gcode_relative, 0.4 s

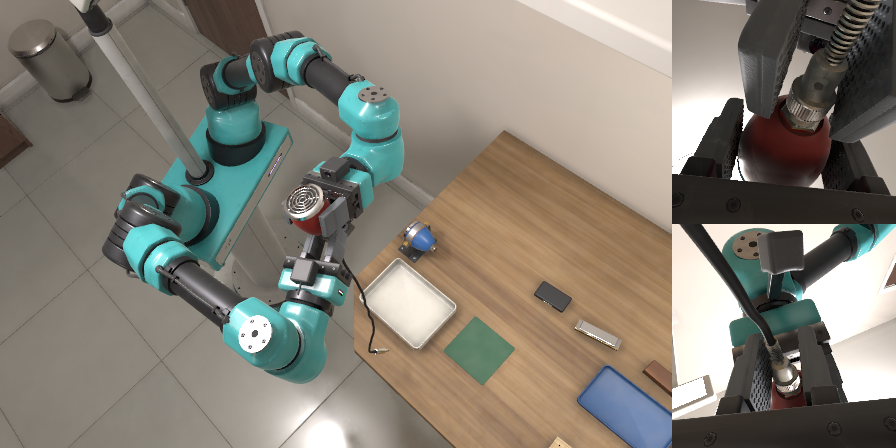R 645 -270 594, -14 98 11, -97 -12 -21, 24. L 629 -277 661, -15 -93 33, 97 -8 22, 60. Camera 952 -580 1396, -33 36 -87, 89 42 -16

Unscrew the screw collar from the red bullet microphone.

T1 G91 G1 X0.8 Y0.2 Z1.1 A1.6 B-0.1 C-7.1 S0.0
T2 G91 G1 X-0.1 Y-0.1 Z0.0 A0.0 B0.0 C0.0 S50.3
